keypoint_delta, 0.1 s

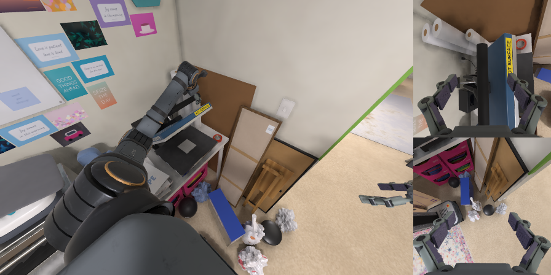R 556 469 189, -25 87 43, 92 7 38, 106. L -85 384 687, -6 77 64, 66 51 -55, 101. Camera 873, 0 72 69, 100 0 0

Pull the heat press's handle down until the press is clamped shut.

R500500500 L498530524479484517520516483
